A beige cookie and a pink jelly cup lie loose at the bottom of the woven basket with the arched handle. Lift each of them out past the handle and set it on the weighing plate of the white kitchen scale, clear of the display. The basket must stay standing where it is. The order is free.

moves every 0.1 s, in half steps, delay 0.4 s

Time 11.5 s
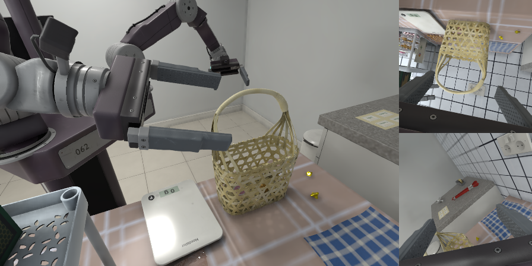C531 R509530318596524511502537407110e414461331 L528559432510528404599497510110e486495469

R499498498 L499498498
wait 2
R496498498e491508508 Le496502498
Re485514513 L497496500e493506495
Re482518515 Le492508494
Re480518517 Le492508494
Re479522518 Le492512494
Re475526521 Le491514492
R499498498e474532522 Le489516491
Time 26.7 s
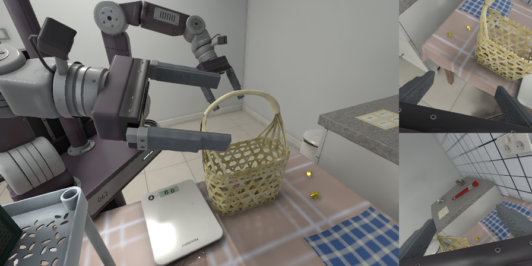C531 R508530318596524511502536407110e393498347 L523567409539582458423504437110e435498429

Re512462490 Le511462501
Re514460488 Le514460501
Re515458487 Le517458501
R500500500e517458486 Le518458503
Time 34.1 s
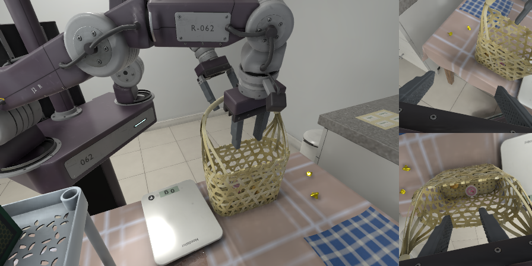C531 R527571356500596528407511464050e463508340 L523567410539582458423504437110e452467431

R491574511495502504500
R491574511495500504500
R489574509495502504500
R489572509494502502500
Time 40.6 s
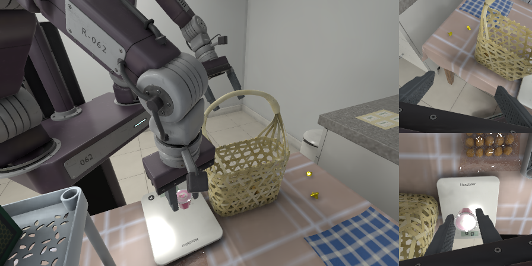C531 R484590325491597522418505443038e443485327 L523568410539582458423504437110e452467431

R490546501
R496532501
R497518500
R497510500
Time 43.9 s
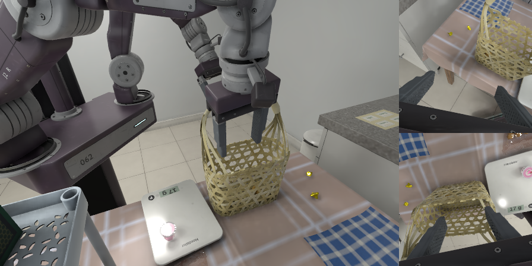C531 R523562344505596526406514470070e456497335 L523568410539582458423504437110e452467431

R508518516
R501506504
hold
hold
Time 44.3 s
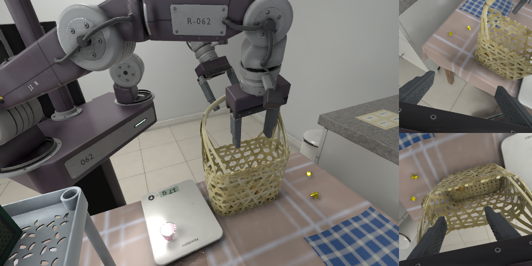C531 R530570356506596528404513476070e462508340 L524568410539582458423504437110e452467431

R498510501
R497526503497500500500
R497548505496500501500
R495564507496500501540
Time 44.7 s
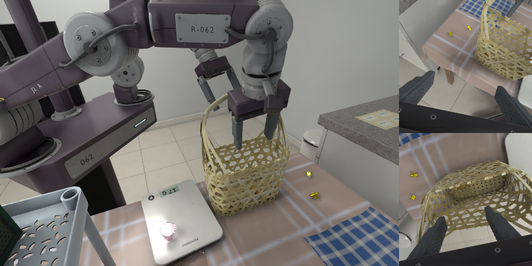C531 R531571356506596529404514476070e463508340 L523568410539582458423504437110e452467431

R494576508494502502500
R493580511494502502500
R495580509494502502500
R495580507493504504500
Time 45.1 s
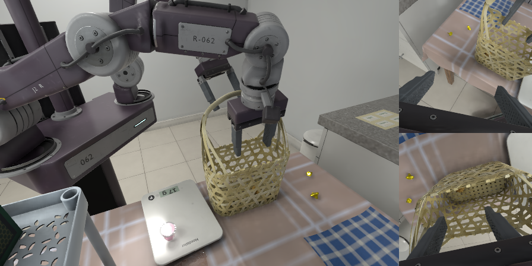C531 R531581357506596527404512476070e463509342 L523568410539582458423504437110e452467431

R495576507494506505500
R498572507495506504500
R498562504495504504500
R498550501498504504500
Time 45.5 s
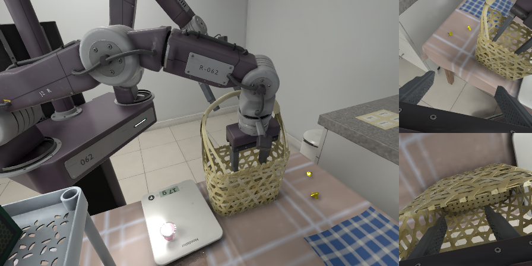C531 R530598359503597522403508477081e466516344 L523568410539582458423504437110e452467431

R497538500500504503500
R499528498
R499516498500502500500
R499508498
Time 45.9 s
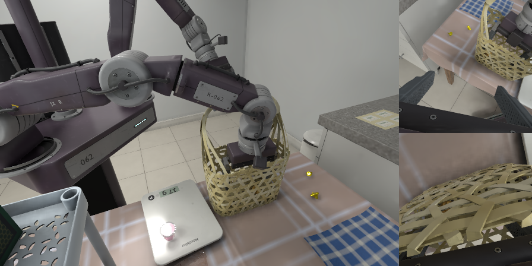C531 R529612361500598519402504480110e468527346 L524568410539582458423504437110e452467431

hold
R499500498
hold
hold
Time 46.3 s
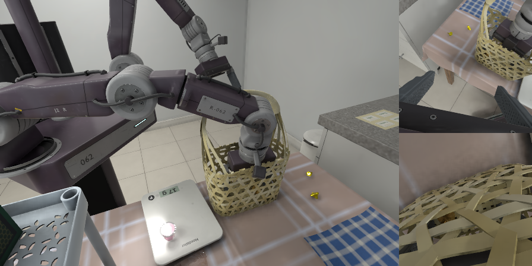C531 R529617360499598519402503482110e469531346 L523568410539582458423504437110e452467431

R497498500500500500496
hold
hold
R499498498500500500496
hold
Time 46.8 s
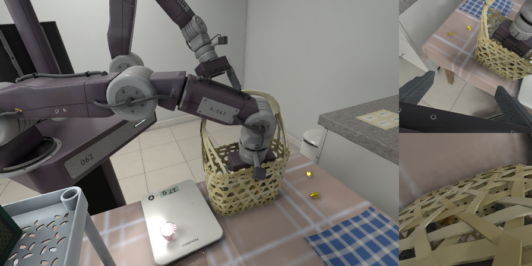C531 R530617360499598519402503482110e469532346 L524568410539582458423504437110e452467431

R499498498500500500496
hold
R497498500500500500496
hold
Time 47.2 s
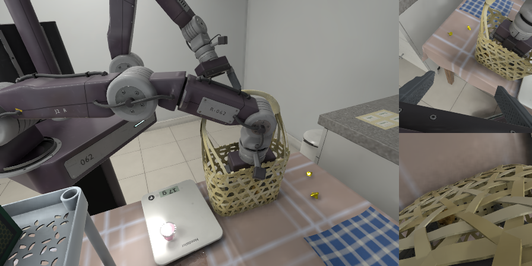C531 R530617360499598519402503482102e469532346 L523568410539582458423504437110e452467431

R497498500502500499496
hold
R499498498499500498496
hold
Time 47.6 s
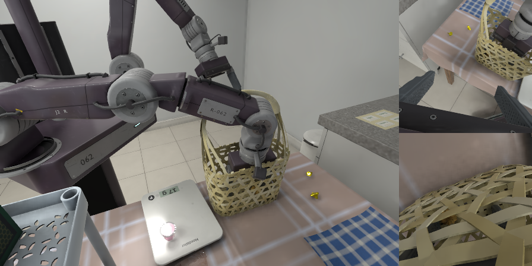C531 R530617360499598519402502482094e469533346 L524568410539582458423504437110e452467431

R497498500500500500500
hold
R497498500500500500496
hold
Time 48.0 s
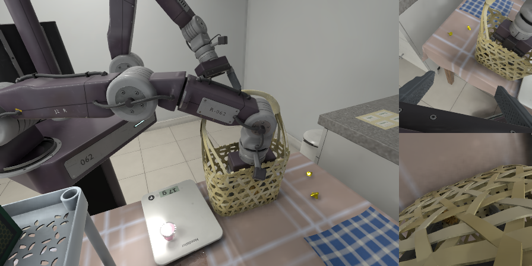C531 R530617360500598519402503482086e469532346 L523568410539582458423504437110e452467431

R497498500500500500496
hold
R497498500500500500496
hold
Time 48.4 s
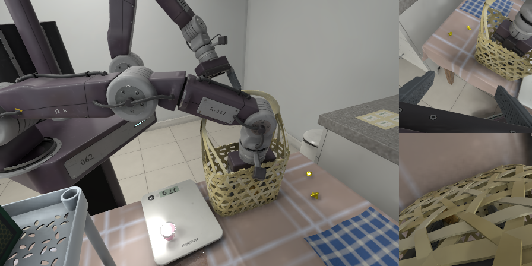C531 R530617360499598519402503482082e469532346 L524568410539582458423504437110e452467431

R499498498500500500496
hold
R497498500500500500496
R497498500
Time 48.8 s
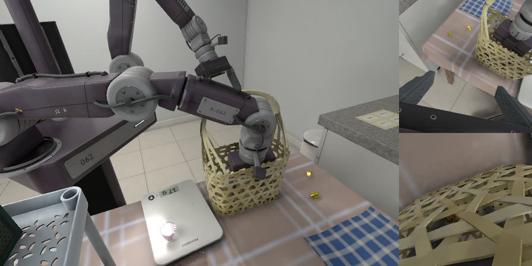C531 R530617360499598519402503482074e469532346 L524568410539582458423504437110e452467431

R497498500502500499496
hold
R499498498500500500496
hold
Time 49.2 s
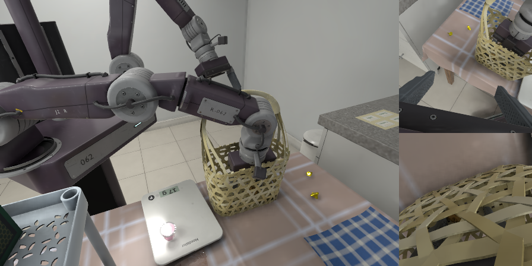C531 R530617360499598519402503482066e469532346 L524568410539582458423504437110e452467431

R497498500500500500496
hold
R497498500500500500496
hold
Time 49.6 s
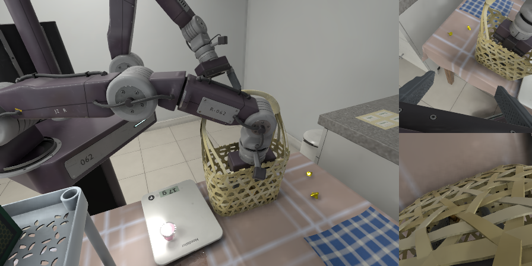C531 R530617360499598519402503482058e469533346 L523568410539582458423504437110e452467431

R497498500500500500496
hold
R499498498499500498496
hold
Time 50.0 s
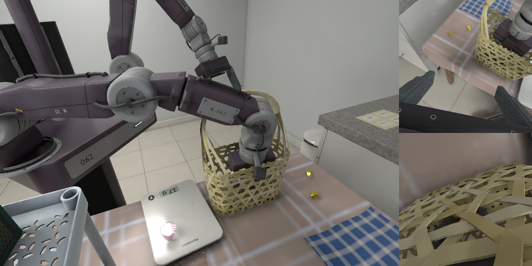C531 R530617360499598519402503482050e469532346 L523568410539582458423504437110e452467431

R497498500502500499496
hold
R497498500500500500500
R497500500
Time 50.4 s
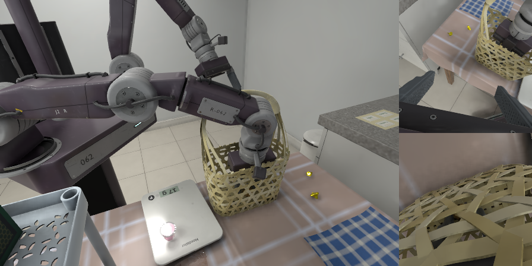C531 R530617360499598519402503482042e469532346 L524568410539582458423504437110e452467431

hold
hold
hold
R497500497
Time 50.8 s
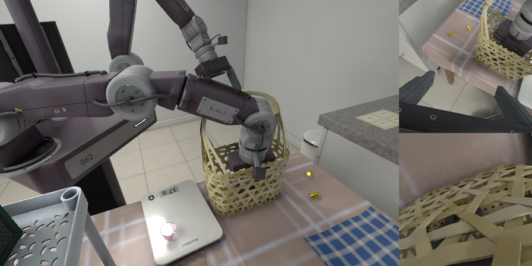C531 R530617360500598519402503482038e469532346 L523568410539582458423504437110e452467431

R499500496500500500497
hold
hold
R497498500500500500497
hold
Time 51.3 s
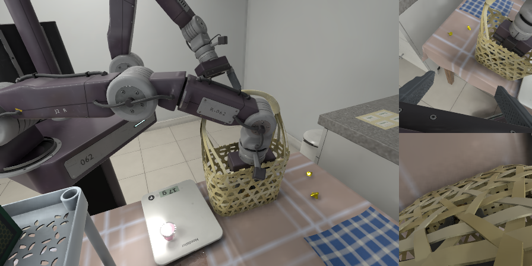C531 R530617360499598519402503482038e469532346 L523568410539582458423504437110e452467431

R499498498500500500497
hold
hold
hold
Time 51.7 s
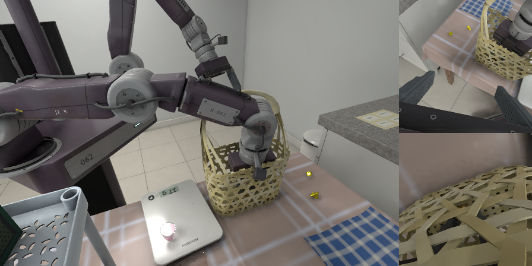C531 R530617360499598519402503482032e469533346 L523568410539582458423504437110e452467431

R496496501
R496490501
R497478503500498497500
R497466503
R496454501502496496500
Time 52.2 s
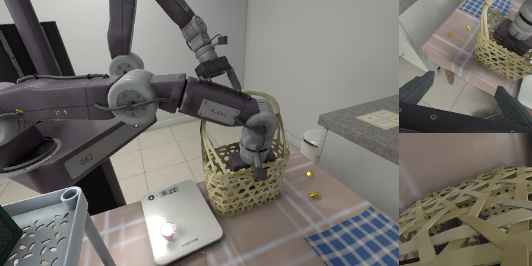C531 R530617360499598519402503482032e469533346 L524568410539582458423504437110e452467431

R496442498503494495500
R499432496503494495500
R499424493503496495500
R498422491506496495500
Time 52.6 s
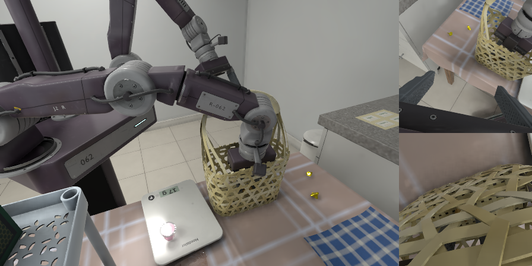C531 R529612360500598519402504481032e468525346 L524568410539582458423504437110e452467431

R499420490506496495500
R499420490506496498500
R501422489506498498500
R501426489506500498500
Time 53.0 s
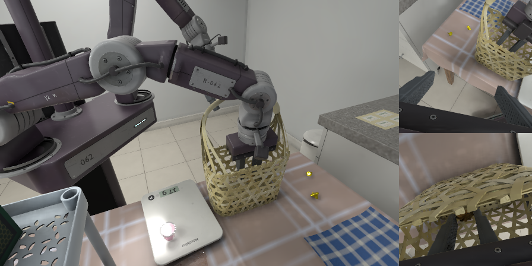C531 R530598360504597522403509478032e465513344 L524568410539582458423504437110e452467431

R501430492504500499500
R498446494503500500500
R497466497503500500500
R499482498
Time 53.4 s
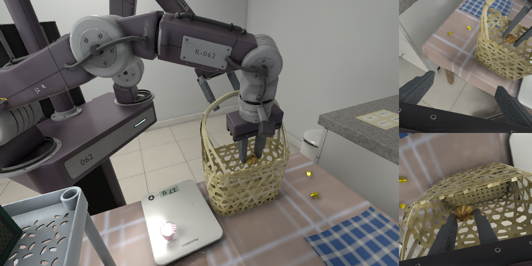C531 R531581357506596526404513476032e463508341 L524568410539582458423504437110e452467431

hold
hold
hold
R492488491
